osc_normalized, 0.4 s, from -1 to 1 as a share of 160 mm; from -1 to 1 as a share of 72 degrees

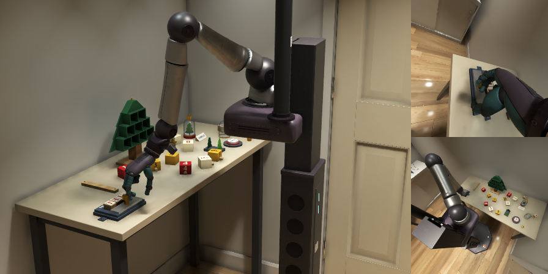R 372 341 62, 1 1 -100, 60 80 1, 39, tips 15 20 124, 25 84 126, 6 64 123, -10 40 66, -22 39 59. Base. Camera -608 1922 863, 40 -86 -31, -91 -42 -1

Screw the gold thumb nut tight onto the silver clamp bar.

[0.012, 0.062, -0.003, 0.000, 0.000, 0.000, 0.02, 0.000, 0.000, 0.000, -0.001, -0.025, 0.000, 0.000, 0.050, 0.008, 0.000, 0.000, 0.000, 0.000, 0.000, 0.000, -0.001, 0.001, 0.001]
